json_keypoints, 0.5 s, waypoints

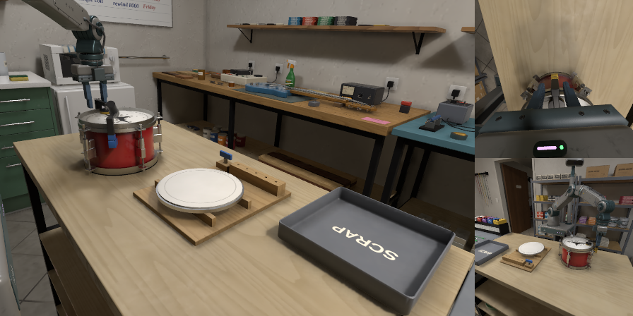R 457 525 165, 1 -1 -100, 99 17 1, 36. Base. Camera 198 -491 381, 60 70 -37, 77 -63 6
{"arm": {"points": [455.9, 525.6, 284.9, 429.1, 520.1, 164.7, 484.3, 529.7, 165.1]}, "base": [0.0, 0.0, 0.000]}

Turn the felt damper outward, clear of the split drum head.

{"arm": {"points": [454.9, 525.4, 285.8, 428.1, 520.0, 165.6, 483.4, 529.5, 165.9]}}
